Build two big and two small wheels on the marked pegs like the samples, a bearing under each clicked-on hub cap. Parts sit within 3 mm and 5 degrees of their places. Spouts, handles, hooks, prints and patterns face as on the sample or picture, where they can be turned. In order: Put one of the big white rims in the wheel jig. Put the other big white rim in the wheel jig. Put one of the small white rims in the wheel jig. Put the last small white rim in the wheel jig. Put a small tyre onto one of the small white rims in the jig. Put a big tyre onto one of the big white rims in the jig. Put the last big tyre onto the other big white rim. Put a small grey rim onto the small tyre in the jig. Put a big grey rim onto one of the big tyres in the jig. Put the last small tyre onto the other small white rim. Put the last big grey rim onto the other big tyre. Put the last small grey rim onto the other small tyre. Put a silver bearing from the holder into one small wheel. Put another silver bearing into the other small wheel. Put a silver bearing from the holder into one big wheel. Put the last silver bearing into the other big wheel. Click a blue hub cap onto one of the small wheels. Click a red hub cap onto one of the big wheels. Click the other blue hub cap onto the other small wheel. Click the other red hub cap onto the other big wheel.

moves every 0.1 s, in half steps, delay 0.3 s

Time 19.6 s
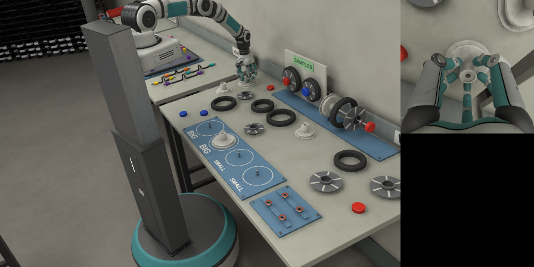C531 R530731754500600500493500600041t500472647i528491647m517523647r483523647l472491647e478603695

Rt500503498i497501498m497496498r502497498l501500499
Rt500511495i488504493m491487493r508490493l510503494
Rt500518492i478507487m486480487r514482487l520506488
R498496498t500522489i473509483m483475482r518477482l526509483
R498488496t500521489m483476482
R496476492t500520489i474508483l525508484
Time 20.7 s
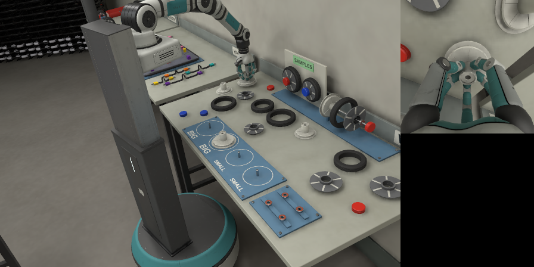C531 R529727752500600500493500600028t500479647i521494646m513519647r487517647l480494646e479596695

R451478405
R449484402
R449490400
R449494400498498500500
R449496400
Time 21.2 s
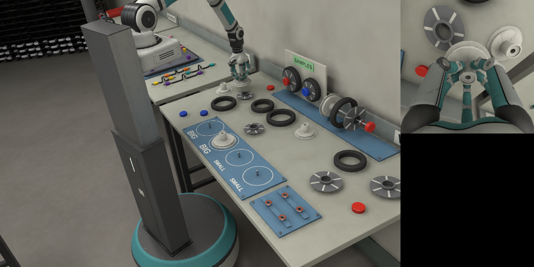C531 R519719732500600501492499600028t500479647i521494646m513519647r487517647l480494646e480571691

R449498402
R451498401m482476482r519478482l524507485
R451498401
R449498402500498500500
R449498402
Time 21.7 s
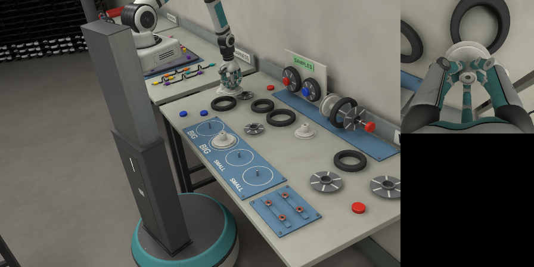C531 R505717705501600500491500600028t500479647i521494646m513519647r487517647l480494646e481558683

R449498402
R449500402
R451500401498498500500
R451500401
R449500402
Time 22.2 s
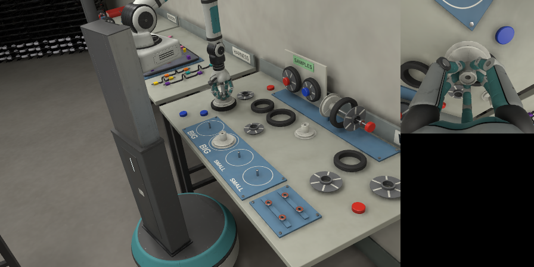C531 R491717678500600500490500600028t500479647i521494646m513519647r487517647l480494646e486553674

R453500409
R460502419500498500500
R466504435
R472504451
R483506471i473506484r520478482
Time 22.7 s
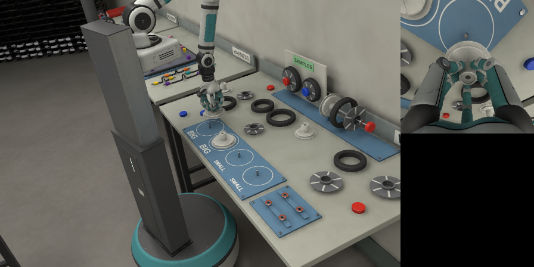C531 R478718651500600500489500599028t500479647i521494646m513519647r487517647l480494646e495555658

R492508484
R496508494
hold
R500500500
hold
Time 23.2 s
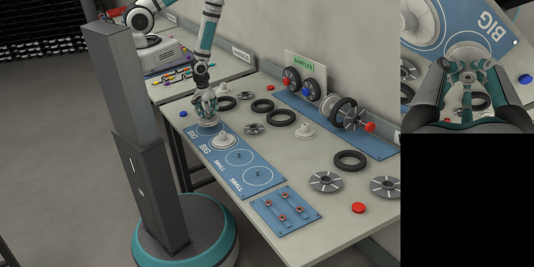C531 R472720640500600500488500599028t500479647i521493647m514518647r487517647l480494646e501560646

hold
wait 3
R498500500
hold
Rt500519490i473508483
hold
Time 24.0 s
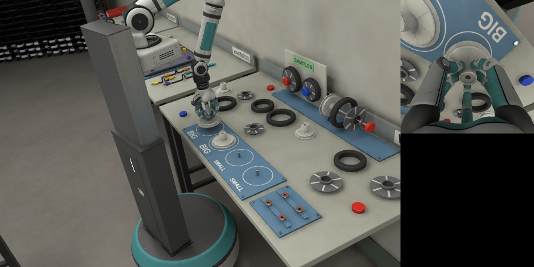C531 R472720640500600500489500599028t500479647i521493647m514518647r487518647l480494646e501561646

hold
R498504496m481477481
R496512496
R496516496
R498518498
R500524498
R500528498t500515492i479506488m485482487r515483487l518505489
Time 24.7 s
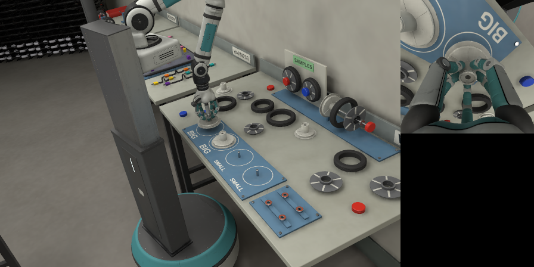C531 R471722640500600500489500599028t500479647i521493647m514518647r487517647l480494646e502563646

R498524498t500505498i493502497m495494497r505494497l507502497
R498516500t500499500i501500500m501500500r500501500l499500500
R498508500
hold
hold
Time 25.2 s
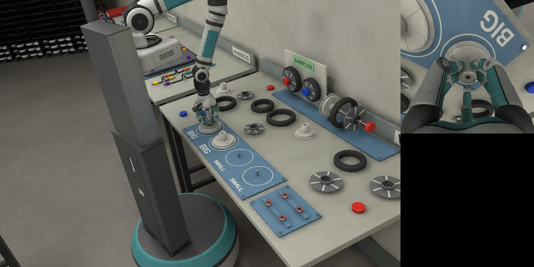C531 R471729639500600500489500599028t500479647i521493647m514519647r487518647l480494646e504570646

Rt500499499i500500499m500501499r500501499l500500499
R498498498t500495499i504498499m502504499r497504499l496499499
R498494498t500491499i508497499m504507499r495508499l491497500
R498490498t500492500i508497500r495507500l491497501
R498482498t500496500i504499500m502503500r497504500l495498501
R500472500t500499500i502499500m501501500l498499500
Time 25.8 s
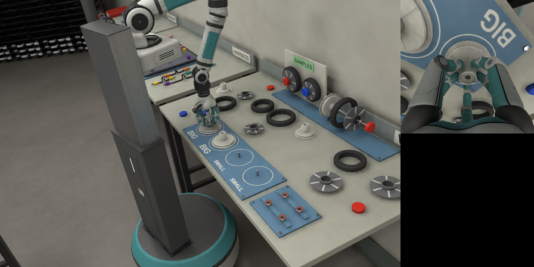C531 R471730639500600500489500599036t500474646i524492646m516521647r485521646l477493646e505571646

R500458506l499499500
R503450518
R509466548
R516488578
R521500593
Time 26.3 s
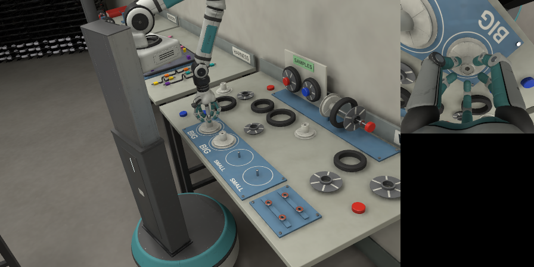C531 R472722640500600500489500599048t500468646i530490646m519526647r481526646l470490646e503564647

R519500595500502500500
R521498593
R521498591
R521498591
R521498591
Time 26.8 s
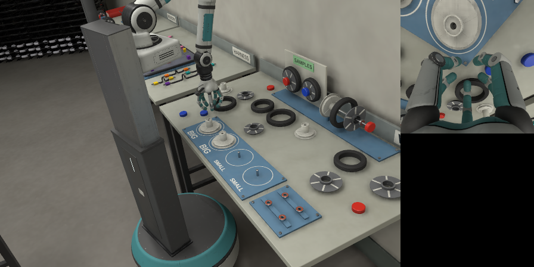C531 R477719663501600499489501599048t500468646i531490646m519526647r481526646l469490646e491556669

R523500591
R523500591502502502500
R523498591
R523498593
R523498593500500498500
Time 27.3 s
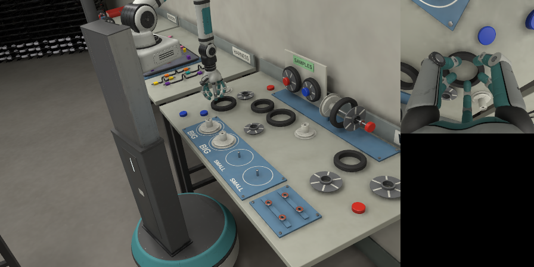C531 R482719690500600499490501599048t500468646i531490646m519526647r481526646l469490646e479555684

R521498593
R521498591
R521500591
R521502587
R518502579
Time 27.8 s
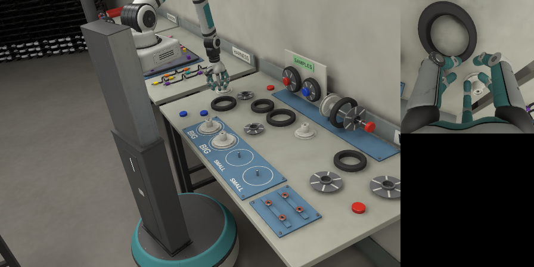C531 R488719717500600499491501600048t500468646i531490646m519526647r481526646l469490646e471558693

R514502564502502500500
R511504548
R507506528
R502508510
R502506502
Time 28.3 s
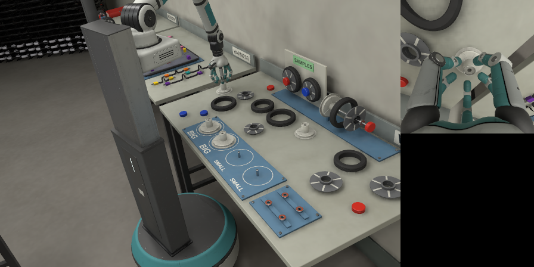C531 R493720738500600499492501600048t500468646i531490646m519526647r481526646l469490646e467566699

hold
R500500498
hold
hold
hold
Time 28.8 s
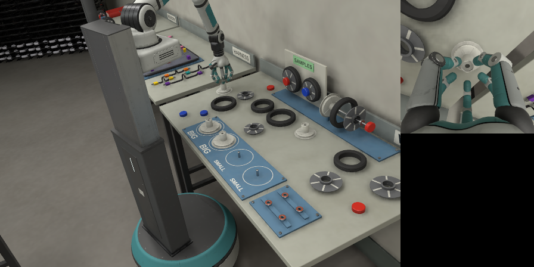C531 R494722741500600500492500600048t500468646i531490646m519526647r481526646l469490646e467570700

hold
hold
R500496496
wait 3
R500512496
R500526496
R500534496
R500534496t500501500m499499500r500499500l501500500
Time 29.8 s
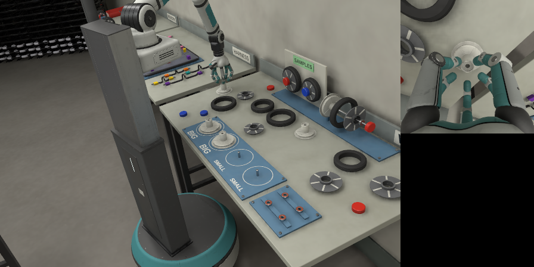C531 R494722741500600500492500600048t500468646i531490646m519526647r481526646l469490646e467570700

R500524498t500504500i496502500m497496500r503496500l504501500
R498514498t500508500i493503500m495493500r505494500l508503500
Rt500510500i490503500m494491500r506492500l510504500
R500500496t500511500i489503500m493491500r507491500l511504500
Rt500504500i496501500m497496500r503496500l505501500
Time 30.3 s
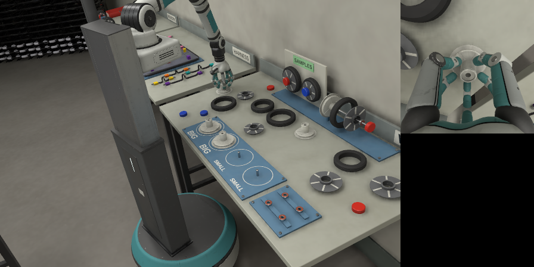C531 R494731741500600500492500600046t500470646i530490646m518525647r482525646l470490646e468577702

Rt500501499i499500499r500499499l502500499
Rt500508495i490503494m492489492r506491493l511503493
Rt500516491i480507488m487481486r512483488l521507487
Rt500520489i474509484m483476482r516479484l526509483
R500488496i476509485m484477483r515480485l525508484
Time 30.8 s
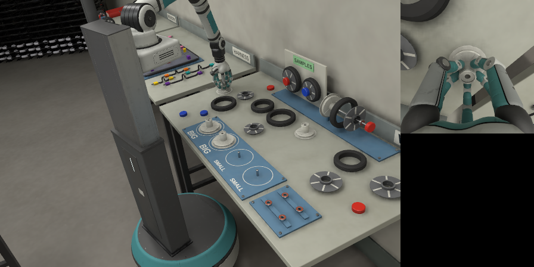C531 R494731741500600500492500600030t500477647i523492647m514519648r487519647l478493648e468578702

R500476494
R500460484500498500500l525507484
R501450468500496500500
R502446444500494500500
R504450422500492500500
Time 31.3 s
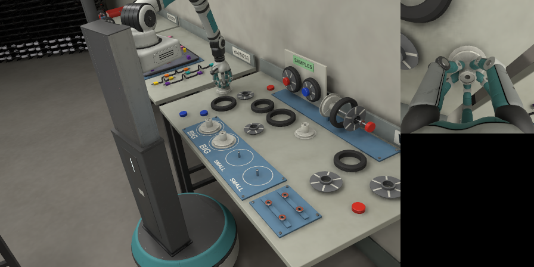C531 R494729741500600500492500600027t500478646i521493646m512518646r488517645l480494646e468576701

R503460404500492500500
R503472396500492502500
R505480394498492502500
R505486394498492500500m485476483l525506484
R505490392500492500500
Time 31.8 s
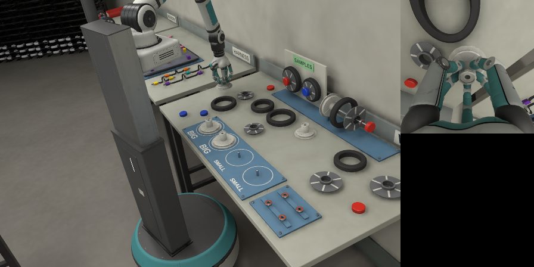C531 R495717724501600500486500599027t500478646i521493646m512518646r488517645l480494646e471559694

R503494392500494500500
R505496392500492500500
R505498392498492500500
R503498392498492500500
R503498392500492500500
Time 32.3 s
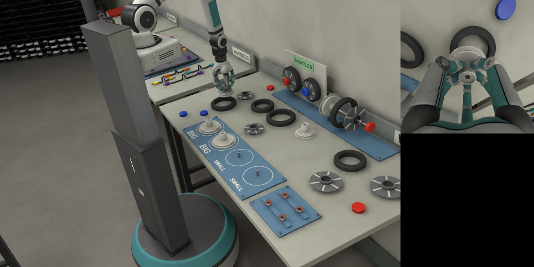C531 R496713694500600500478500598027t500478646i521493646m513518646r488517645l480494646e480551680

R505498392500492500500
R507498394500492500500
R507496394498492498500
R507496394498492498500t500519489m486476483r514480486l525505485
R505498392498492500500
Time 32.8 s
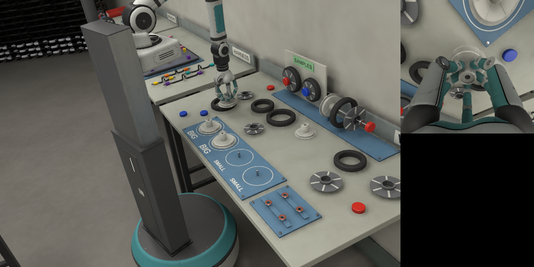C531 R497713665500600500471500596027t500478646i521493646m513518646r488517645l480494646e491549661

R503500392500494500500
R503498394500494500500
R503498394498492500500
R503498394498492500500
R503500396500492500500
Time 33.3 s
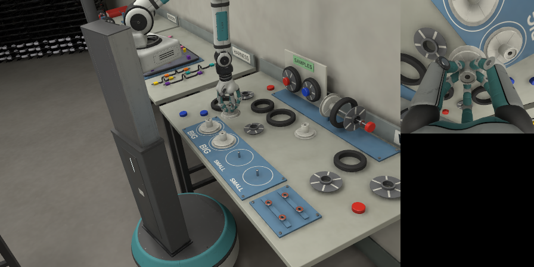C531 R499713635500600500464500593027t500478646i521493646m513518646r488517645l480494646e498549634

R503502396500492500500
R503502396498492500500
R505502394498492498500
R505502396498492498500
R505506404500492500500
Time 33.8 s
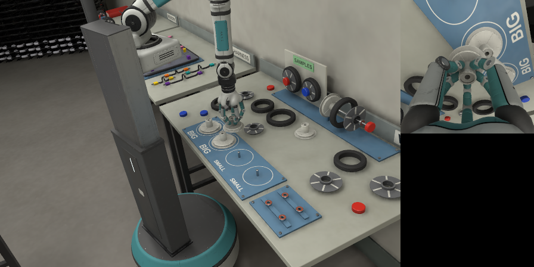C531 R500714605500600501457499590027t500478646i521493646m513518646r488517645l480494646e495549606

R507508414500494500500
R506512432500494500500
R501514452500494500500
R499516474
R500514492
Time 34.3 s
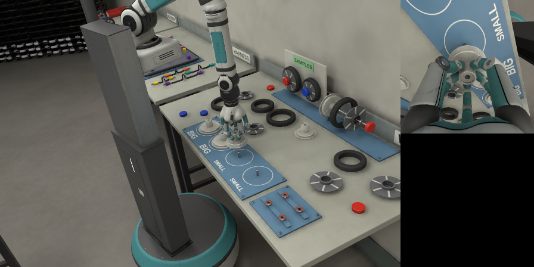C531 R502716578500600500451500587027t500478646i521493646m513518646r488517645l480494646e488552586

R498510500
hold
R500500502
hold
hold
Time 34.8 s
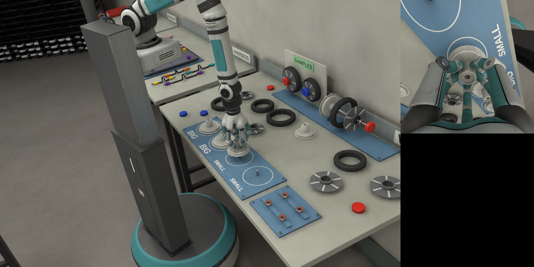C531 R502720571500600500448500586027t500478646i521493646m513518646r488517645l480494646e487557581

R498498500
Ri477510485m486475483r514481487l525504485
hold
R498498504
hold
R498498504
hold
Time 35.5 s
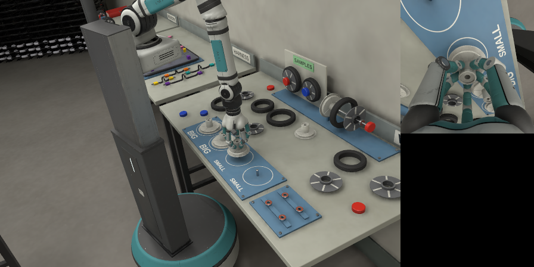C531 R502720571500600500448500586027t500478646i521493646m513518646r488517646l480494646e487557581

hold
hold
R498504500
R498512500
R498518502
R498520502
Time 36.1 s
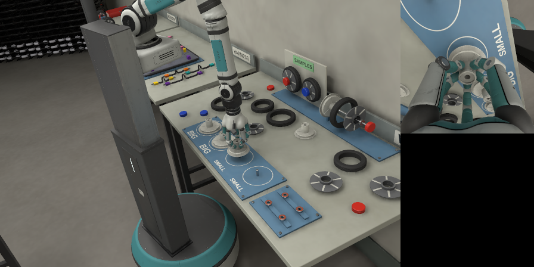C531 R502720571500600500448500586027t500478646i521493646m513518646r488517646l480494646e487557582

R498524502
R498526500t500515492i482508490m490481488r510485491l520503490
R498524502t500505497i494503497m496493496r504495497l507501497
R498516502t500499500i501500500m501500500r500501500l499500500
R498508500
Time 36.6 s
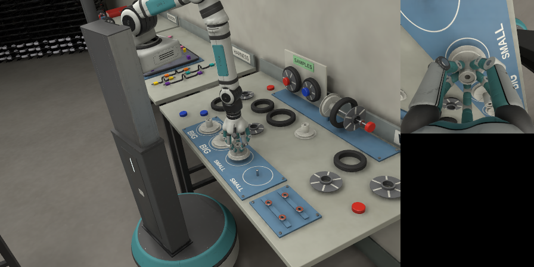C531 R502726571500600500448500586027t500478646i521493646m513518646r488517646l480494646e489562580

hold
hold
R498498502t500499500i501500500m500500499r500500499l500499500
Rt500495500i505499500m503504500r497504500l496498500
R498494500t500492500i508498500m505507499r495507500l492497500
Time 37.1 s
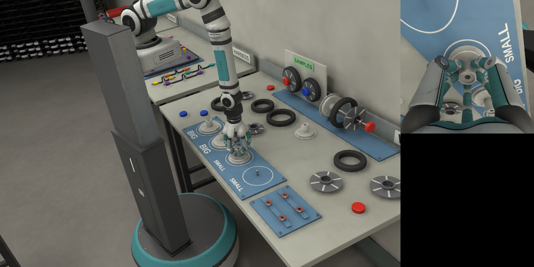C531 R502730571500600500448500586031t500476646i523492646m514519647r487519646l478493646e490566580

R498490500
R498482502t500497500i503499500m502503500l496498500
R498470502t500499500m501501500l498499500
R502452502500504500500i500500501
R510440506500510500500
R543450519500514500500
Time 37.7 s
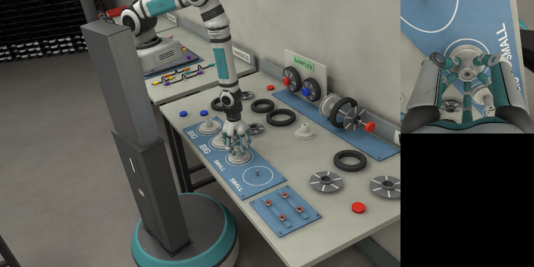C531 R502727571500600500448500586047t500469647i530490646m518525646r482525646l471490646e489564580

R575470532500518500500
R591484537500520500500
R595492537500520500500
R595496537500520500500
R593498539500520500500
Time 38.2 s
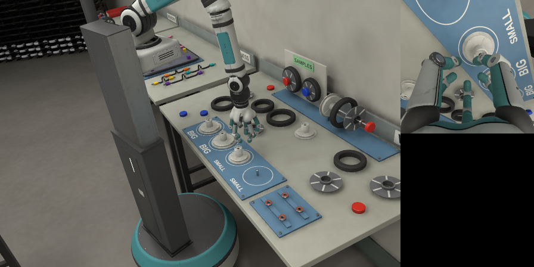C531 R514715576500600500459500591047t500469647i530490647m519525646r482526646l470490646e490554588

R591498539500520498500
R593498537500520498500
R593498537502520498500
R593498539502520498500
R591500539500520498500
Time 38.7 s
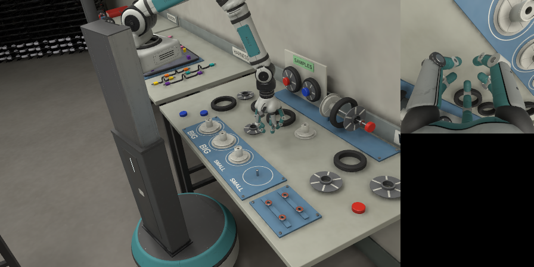C531 R540715586500600499478501598047t500469647i530490647m519525646r482526646l470490646e498559600

R589504537500520500500
R585506533500520500500
R577510530500520498500
R557514524500516498500
R539518517500512498500
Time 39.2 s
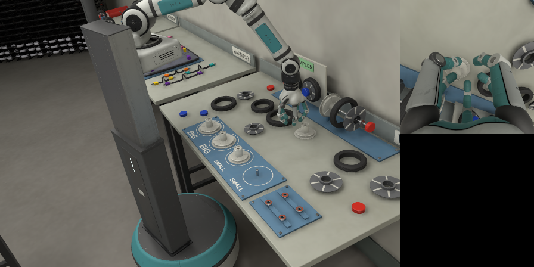C531 R567716597499600500497500600047t500469647i530490647m519525646r482526646l470490646e504571610

R520518509
R506516504
R500508500
R498502500
hold
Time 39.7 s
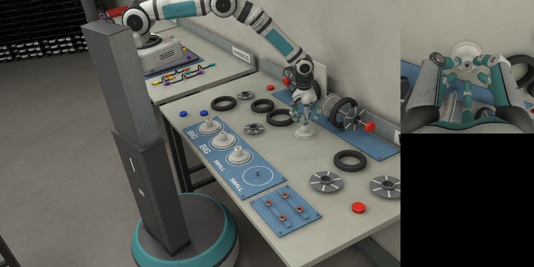C531 R579721602500600500509500600047t500469647i530490647m519525646r482526646l470490646e507586614

R498498500
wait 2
R498512500
R498526500
R496534500
R498534500t500502500i497501499m499499500r500499500l501500500
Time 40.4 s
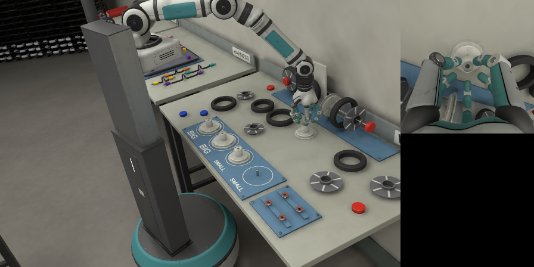C531 R579722602500600500509500600047t500469647i530490647m519525646r482526646l470490646e508587614

R496526500t500505500i494502499m497497500r502497500l504502500
R496514500t500508500i491503499m495494500r504494500l508503500
R498504500t500510500i490503500m494492500r506492500l510503500
Rt500510500i491503500m494491500r507491500l511503500
R498498500t500505500i496501500m498496500r503496500l505501500
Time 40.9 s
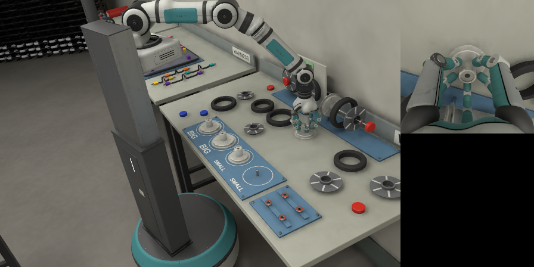C531 R579731602500600500509500600043t500472647i527491646m517524646r482524646l472491646e507596614

Rt500504498i495502497m497495497r503496497l505502497
Rt500511493i485505490m490487490r509487491l515505490
Rt500518489i476508484m485480484r514480485l524508484
Rt500519489i475508484m484479484r515479484l526508484
Ri476508485
